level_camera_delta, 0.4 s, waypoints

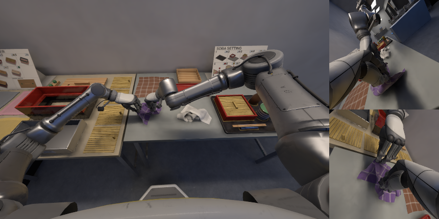R -70 554 458, 7 100 2, -87 5 49, 0, tips 19 51 134, 27 56 136, 6 49 132, -11 51 131. L -169 543 444, 30 95 10, -95 30 -2, 0, tips 18 -46 134, 24 -58 136, 7 -57 137, -11 -51 132. Base. Head -3 50. Camera 1452, 0 77 64, 100 0 0

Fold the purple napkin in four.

R496461488497496495500t504531485i492478490m500496498r500500500 L499458486500500500500t503471486i497518492m498511494 B500500500 E500500
